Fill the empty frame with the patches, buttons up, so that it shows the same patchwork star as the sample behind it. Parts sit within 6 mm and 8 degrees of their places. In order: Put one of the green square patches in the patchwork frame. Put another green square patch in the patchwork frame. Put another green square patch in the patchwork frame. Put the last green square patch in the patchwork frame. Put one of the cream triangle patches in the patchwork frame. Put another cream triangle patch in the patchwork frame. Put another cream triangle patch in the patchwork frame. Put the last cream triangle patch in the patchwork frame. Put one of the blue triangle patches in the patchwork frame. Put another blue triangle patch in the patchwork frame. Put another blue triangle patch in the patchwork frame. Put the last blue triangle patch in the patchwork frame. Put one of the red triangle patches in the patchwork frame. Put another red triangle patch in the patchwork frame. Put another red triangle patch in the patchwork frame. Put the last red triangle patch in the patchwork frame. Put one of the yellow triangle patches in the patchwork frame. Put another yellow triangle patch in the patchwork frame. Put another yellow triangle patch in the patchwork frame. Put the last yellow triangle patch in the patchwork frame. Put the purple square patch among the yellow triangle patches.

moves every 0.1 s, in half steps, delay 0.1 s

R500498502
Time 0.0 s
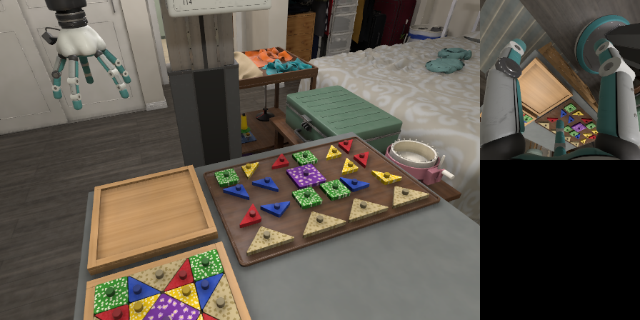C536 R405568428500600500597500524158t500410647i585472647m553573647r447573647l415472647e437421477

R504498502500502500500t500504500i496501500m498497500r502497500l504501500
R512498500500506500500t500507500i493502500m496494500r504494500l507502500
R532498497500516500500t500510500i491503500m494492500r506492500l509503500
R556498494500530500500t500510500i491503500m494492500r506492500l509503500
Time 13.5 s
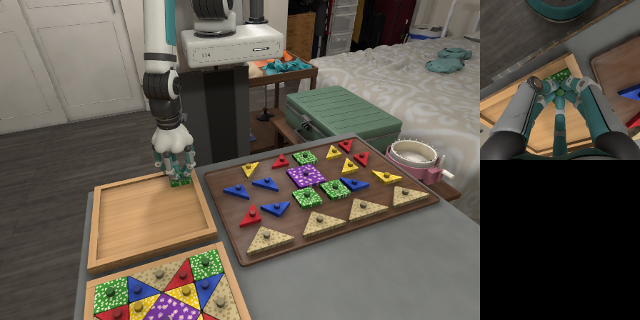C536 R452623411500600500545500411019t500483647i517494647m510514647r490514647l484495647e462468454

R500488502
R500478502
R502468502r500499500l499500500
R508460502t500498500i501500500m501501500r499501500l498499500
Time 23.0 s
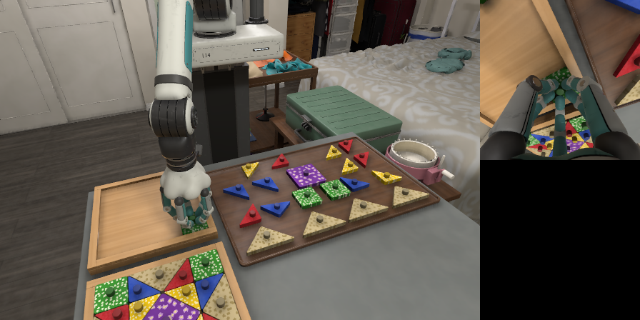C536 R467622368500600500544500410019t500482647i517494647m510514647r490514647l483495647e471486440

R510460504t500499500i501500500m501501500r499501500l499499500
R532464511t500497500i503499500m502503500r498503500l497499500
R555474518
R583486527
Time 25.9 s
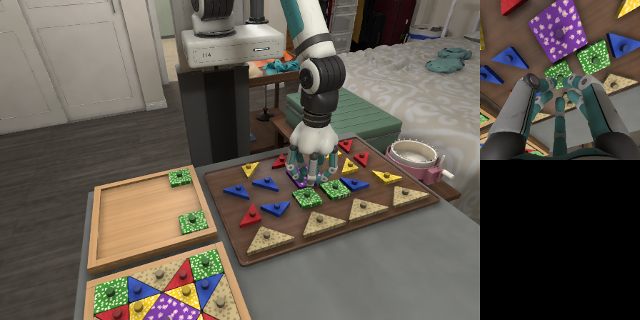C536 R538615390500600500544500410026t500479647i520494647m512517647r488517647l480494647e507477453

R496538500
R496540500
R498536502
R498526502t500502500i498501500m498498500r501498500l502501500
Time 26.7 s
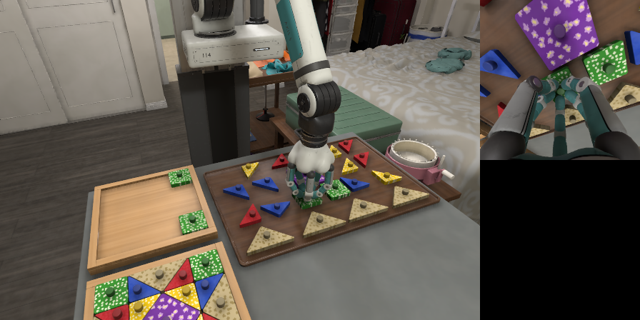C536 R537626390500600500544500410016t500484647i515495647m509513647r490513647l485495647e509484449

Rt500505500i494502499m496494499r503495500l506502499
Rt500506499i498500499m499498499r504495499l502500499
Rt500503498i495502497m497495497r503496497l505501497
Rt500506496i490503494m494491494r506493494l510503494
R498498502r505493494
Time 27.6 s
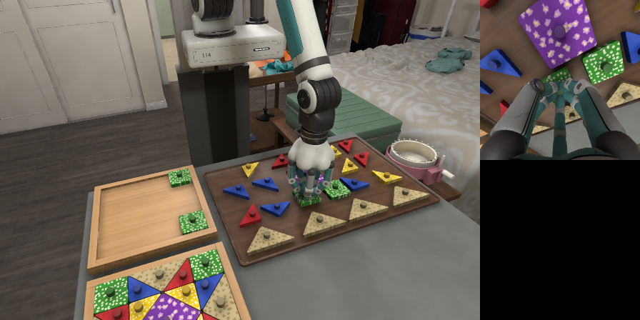C536 R537621390500600500544500410010t500487647i512496647m507510647r492510646l488496647e508480451

R466448491
R443462484
R413480475
R391492466
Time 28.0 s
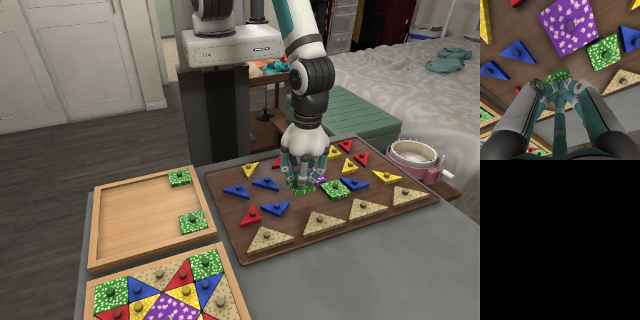C536 R528612387500600500544500410009t500487647i512496647m507510647r492510646l488496647e500475452

R377498464
R375498464
R375498462
R375498462
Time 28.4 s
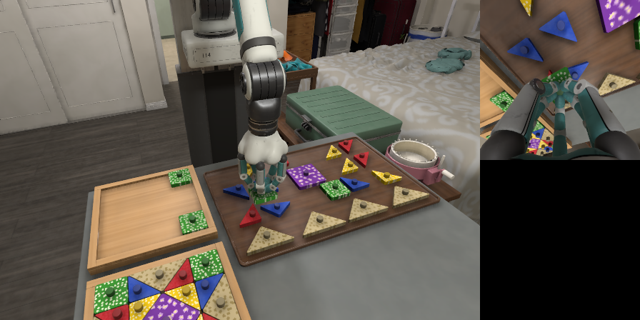C536 R502612379501600500544500410009t500487647i512496647m507510647r492510646l488496647e487475448

R375498464
R375498464
R375498462
R375498462
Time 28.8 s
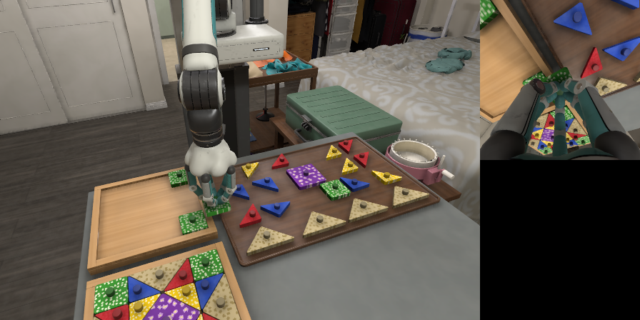C536 R474612370501600500544500410009t500487647i512496647m507510647r492510646l488496647e473480444

R375498462
R375500464
R377502464
R383506464
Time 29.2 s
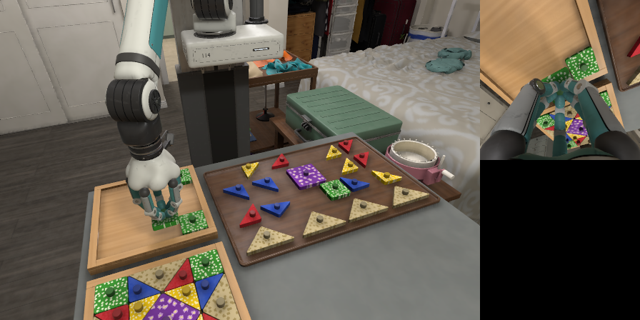C536 R447612361501600500544500410009t500487647i512496647m507510647r492510646l488496647e460488440

R399510468
R419512477
R448510486
R476506493r504494497l508503496
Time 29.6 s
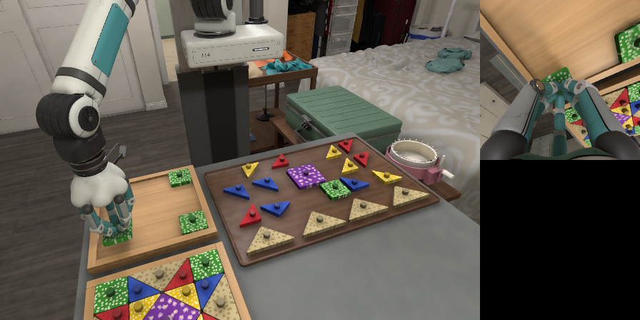C536 R426615355501600500544500410009t500487647i512496647m507510647r492510646l488496647e451499438

R494502500
hold
R500496502
hold
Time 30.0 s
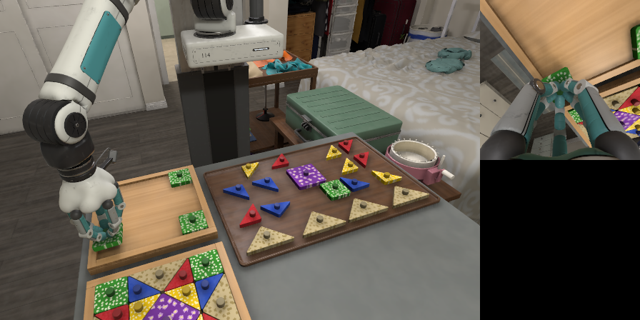C536 R424616354500600500544500410010t500487647i512496647m507510647r492510647l488496647e451500438

hold
hold
R502498502
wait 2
R502506502
R502516502r505494496
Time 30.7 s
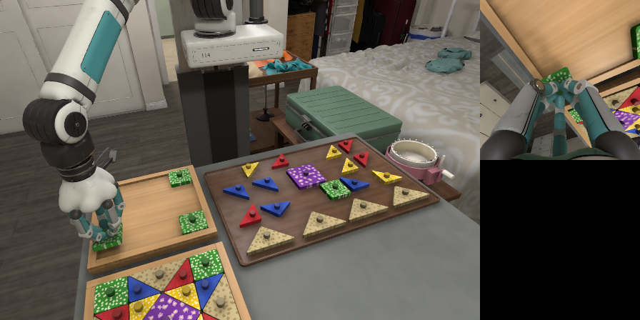C536 R424616354500600500544500410010t500487647i512496647m507510647r492510647l488496647e451501437

R500522502
R500522502
R498518500
R498512496t500504498i494502497m496494496r504495497l506502497
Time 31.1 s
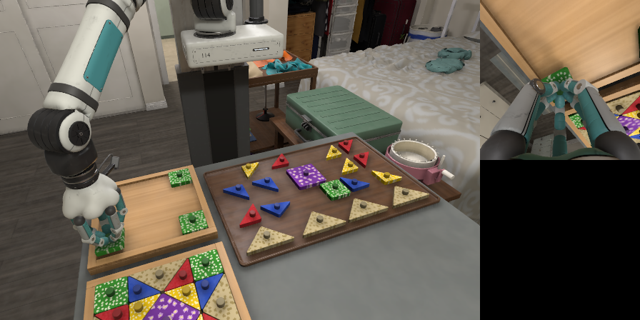C536 R424621354500600500544500410010t500487647i512496647m507510647r492511647l488496647e450504436

R498508498t500501499i498501499m499498499r501498499l502501499
R500504500t500499500i501500500m500501500r499500500l499500500
R500500500r499501500
Rt500499500m500501500l499500500
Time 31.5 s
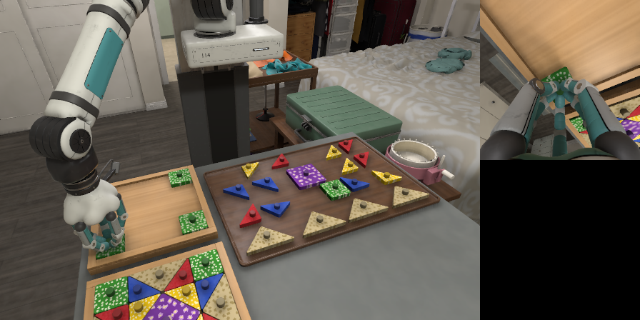C536 R424623353500600500544500410012t500486647i514496647m508511648r492511647l487496647e450506436

Ri501500500m500501500r499501500l499500500
Rt500497500i503499500m502503500r498503500l497499500
Rt500495500i505499500m503504500r498503500l496499500
Rt500497500m502503500r498503500
Ri502499500
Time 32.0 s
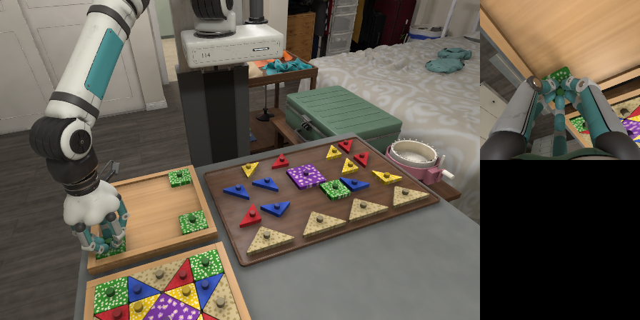C536 R424623353500600500544500410020t500481647i517495647m510514647r489514647l483495647e450506436

hold
R502496504
R504496504
hold
Rm500500499l500500499
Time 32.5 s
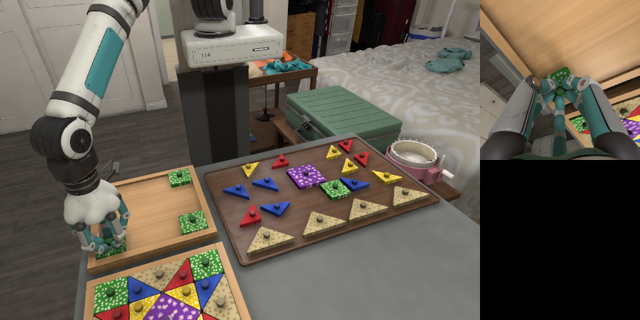C536 R424623353500600500544500410021t500482647i518494647m510515648r489515647l483495647e450505436

Ri499500499
hold
R500494502
R500484502r501500499
R502472502
R506462504
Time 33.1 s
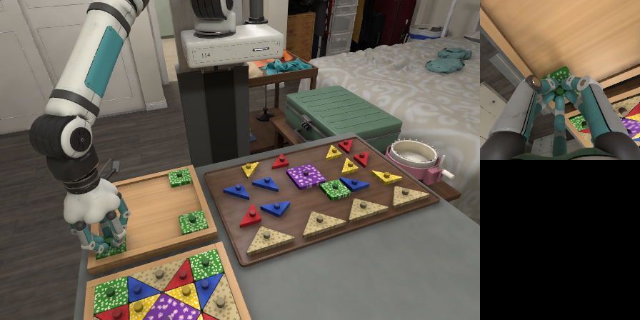C536 R424620353500600500544500410021t500481647i517494646m510515647r489515647l483495646e450503436

R520460509t500498499i503499500m502502500r498502500l497499500
R541466515
R569478524t500498500
R595490531
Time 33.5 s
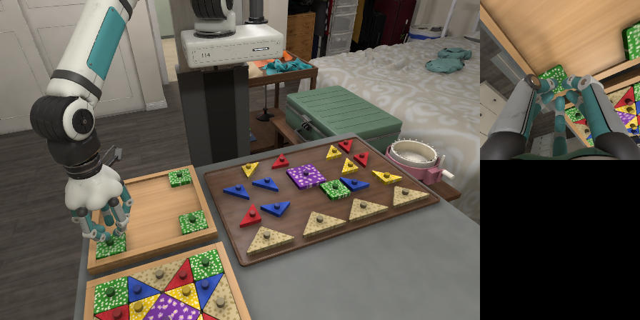C536 R429614355500600500544500410023t500480646i519494646m511516646r488516646l481494646e453497438

R611496536
R617498540
R619498540
R619498540
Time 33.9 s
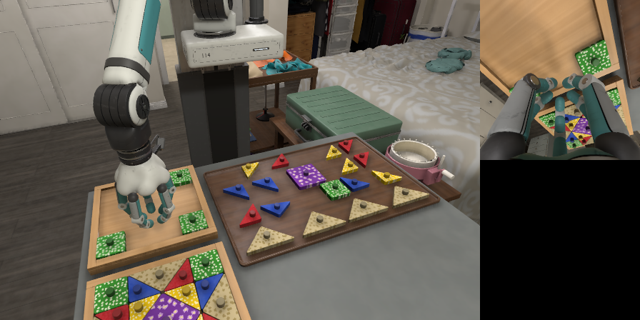C536 R452613362500600500544500410026t500479647i520493646m512517647r488517646l480494646e464486441

R617498540
R617498540
R617498540
R617498540
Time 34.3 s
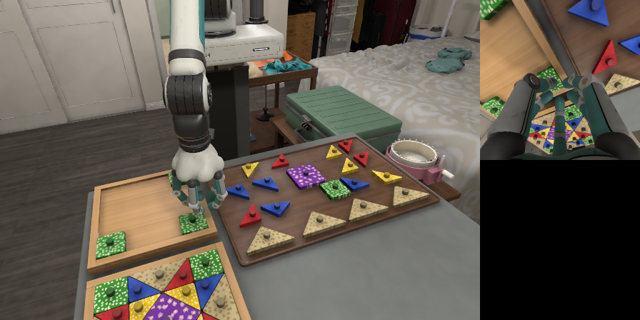C536 R481613372500600500544500410026t500479647i520493646m512517647r488517646l480494646e480478445

R617498540
R617498540
R617498538
R617498540
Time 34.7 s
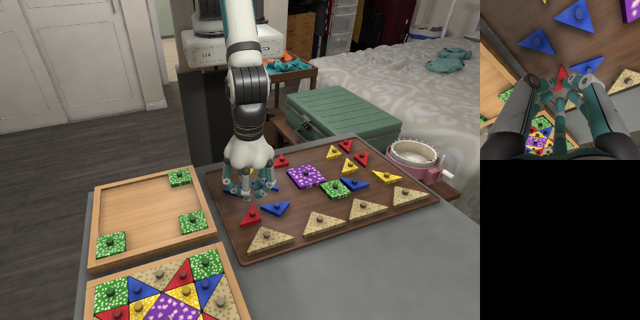C536 R507613381499600500544500410026t500479647i520493646m512517647r488517646l480494646e493475449

R615498540
R615498540
R615498538
R613500538
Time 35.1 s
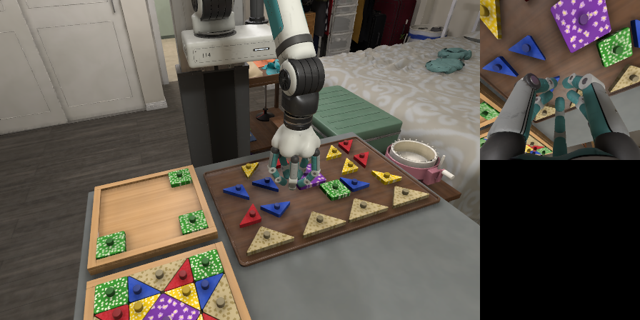C536 R533613389499600500544500410026t500479647i520493646m512517647r488517646l480494646e506476454

R603500536
R587498529
R561498522
R534500513
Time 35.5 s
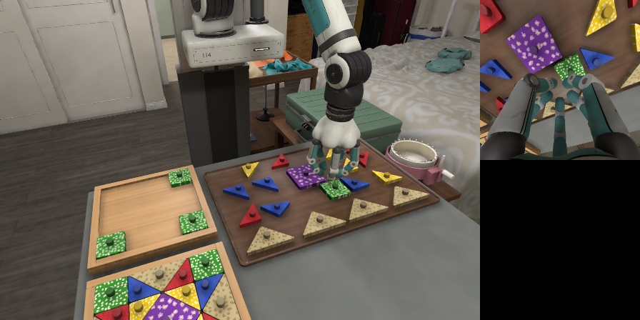C536 R555613396499600500544500410026t500479647i520493646m512517647r488517646l480494646e516478457

R512498506
hold
hold
hold
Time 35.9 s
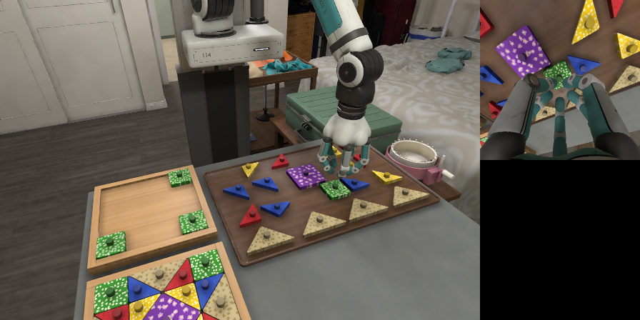C536 R558613397500600500544500410026t500479647i520493646m512517647r488517646l480494646e517478457

hold
hold
R496498500
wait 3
R496512500
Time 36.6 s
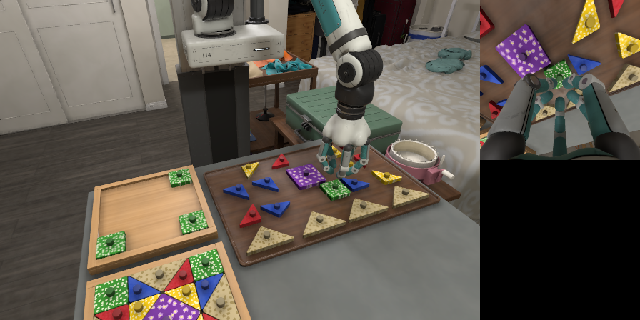C536 R558613397500600500544500410026t500479647i520493646m512517647r488517646l480494646e517478457

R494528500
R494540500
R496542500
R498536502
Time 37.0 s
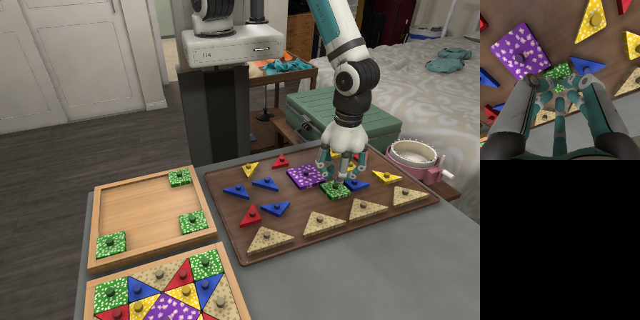C536 R557620397500600500544500410026t500479647i520493646m512517647r488517646l480494646e518483454

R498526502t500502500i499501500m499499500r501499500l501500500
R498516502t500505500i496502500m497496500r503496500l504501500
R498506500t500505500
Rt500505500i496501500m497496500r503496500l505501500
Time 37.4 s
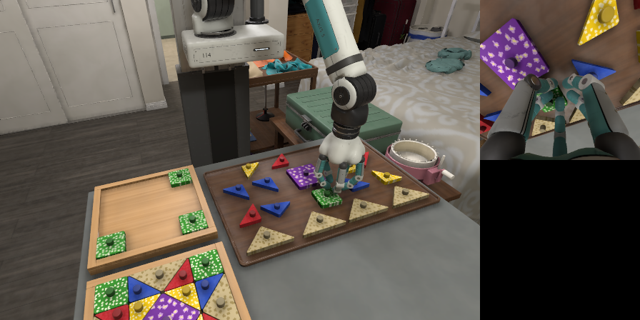C536 R557626397500600500544500410021t500482647i518494646m511515647r489515647l481494647e519486453

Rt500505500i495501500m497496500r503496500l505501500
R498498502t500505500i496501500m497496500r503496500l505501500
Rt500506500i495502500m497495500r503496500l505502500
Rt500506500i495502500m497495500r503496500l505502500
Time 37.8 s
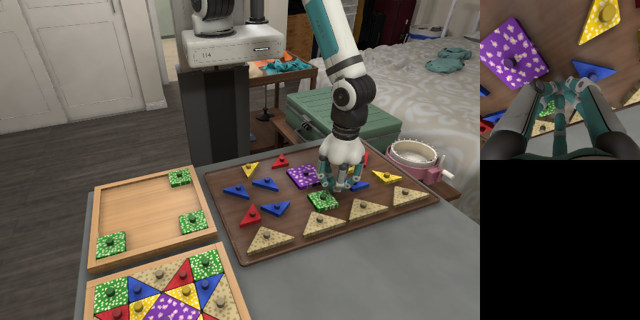C536 R557626397500600500544500410011t500488647i514495647m508511647r492511647l486495647e519486453

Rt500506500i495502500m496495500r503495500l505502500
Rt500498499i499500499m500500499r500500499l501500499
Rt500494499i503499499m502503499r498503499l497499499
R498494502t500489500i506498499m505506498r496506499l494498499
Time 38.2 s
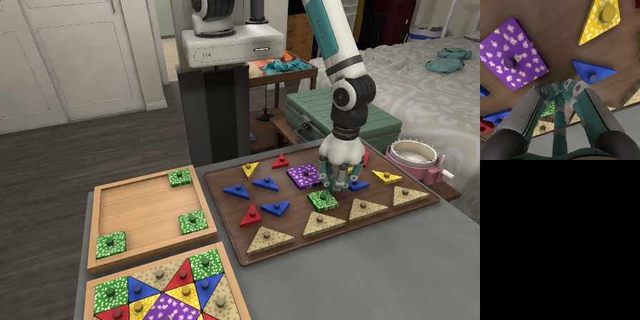C536 R557626397500600500544500410005t500490648i512496648m507509649r493509648l488497648e519486453

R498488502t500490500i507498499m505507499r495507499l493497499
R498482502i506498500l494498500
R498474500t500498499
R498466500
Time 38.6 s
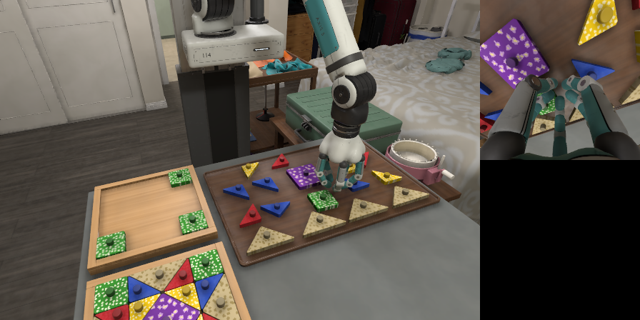C536 R557623397500600500544500410024t500479647i519494647m512516646r488516646l481494647e518484454

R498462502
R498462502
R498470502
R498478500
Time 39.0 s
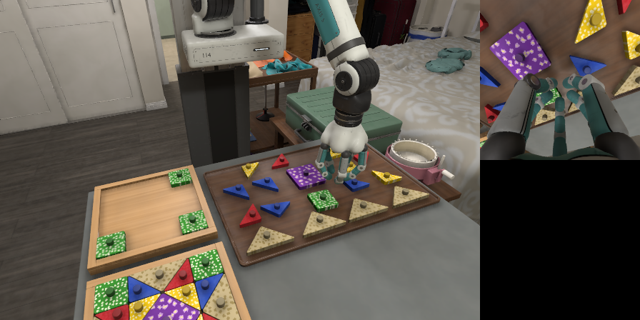C536 R557616397500600500544500410025t500479647i520494647m512516647r488517646l480494647e517479456

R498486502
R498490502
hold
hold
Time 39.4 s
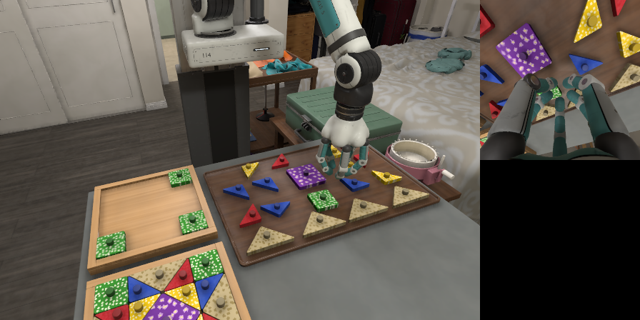C536 R557613397500600500544500410025t500479647i520494647m512516647r488517646l480494647e516478457

hold
R494498498500502500500
R488496492
R477494481500504500500
R465492473500508500500
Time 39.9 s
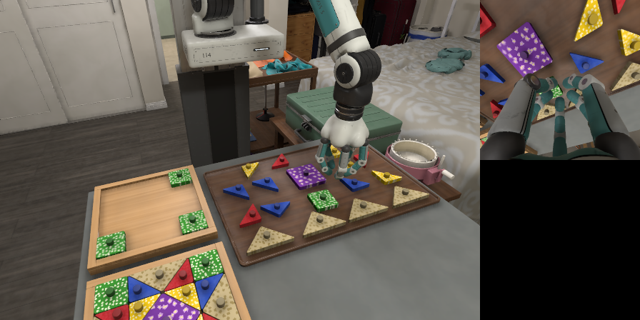C536 R556613396500600500543500410025t500479647i520494647m512516647r488517646l480494647e516478457

R459494469500508500500
R461494469500508500500
R473496479500506500500
R484498489
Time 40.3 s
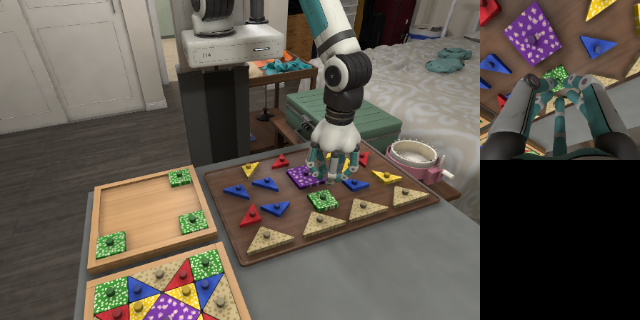C536 R548612389500600500538500408025t500479647i520494647m512517647r488517646l480494647e512479454

R492502498
R496504500
R498504502
hold
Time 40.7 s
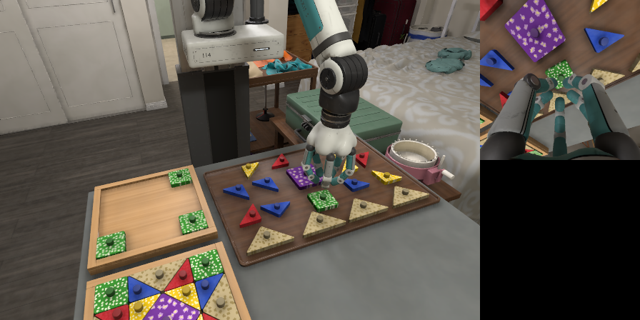C536 R547613388500600500537500407025t500479647i520494647m512517647r488517646l480494647e511480453

hold
hold
R498512500
R498528500500502500500
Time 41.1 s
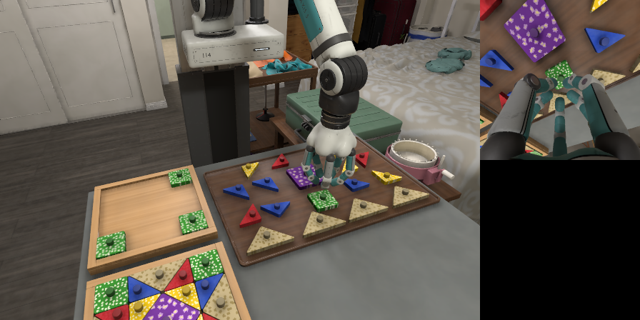C536 R547614388500600500537500407025t500479647i520494647m512517647r488517646l480494647e511481452

R498540500
R498542500
R498536500
R498526500t500502500i498501500m499499500r501499500l502501500
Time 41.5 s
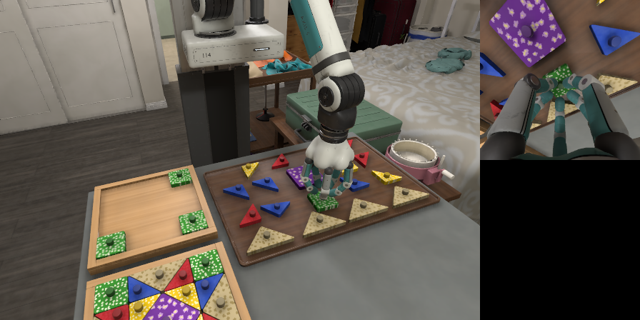C536 R547623387499600501536501407025t500479647i520494647m512517647r488517646l480494647e513487449

R498514502498500498500t500505500i495502500m497496500r503497500l505502500
R498506502t500505500l506502500
Rt500505500i494502500m497496500r503496501l506502500
Rt500505499i494501499m497496499r503496500l506502499
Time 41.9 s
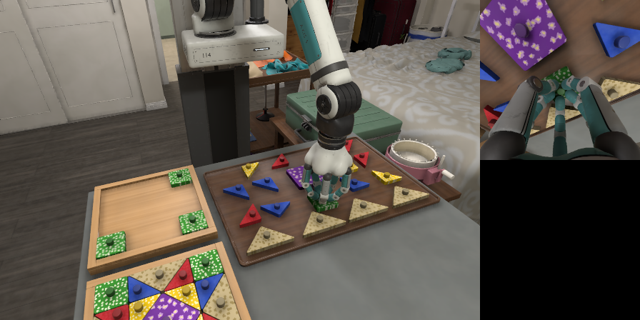C536 R547626387500600500536500407017t500485647i515495647m510513647r490514647l485495647e513488448

Rt500505500i494502500m497495500r503496500l506502500
Rt500505500m498497500r503495500
Rt500501500i497501499m499498499r501498499l503501499
Rt500504497i493502495m496494496r504494496l508502495
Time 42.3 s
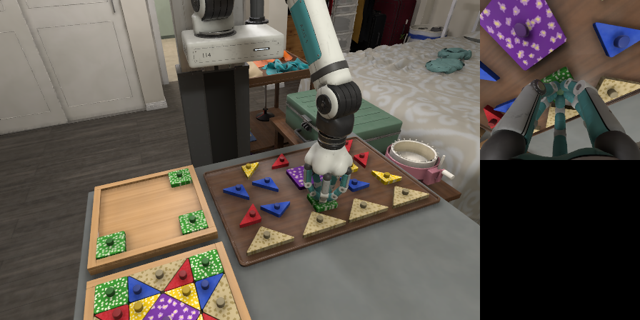C536 R547625387500600500536500407012t500487648i513496648m508512648r492512648l488496649e513488448

R498498502t500505495i490503493m494492494r505493494l510503493
R498486502i491503494m495493495
R498468502t500505497l508503495
R496452502r504494496
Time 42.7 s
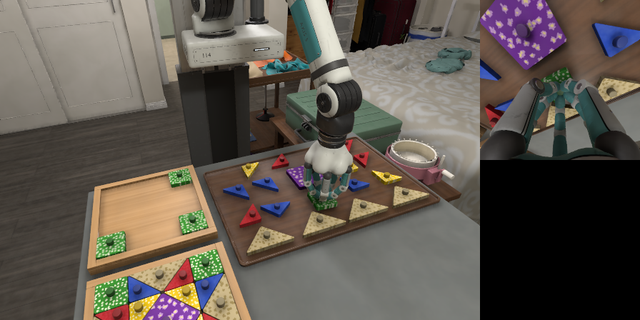C536 R547623387500600500536500407010t500487646i512496647m508511647r492511646l489496647e513486449

R488444502i492502496
R464448503
R436462506500498500500
R404480507
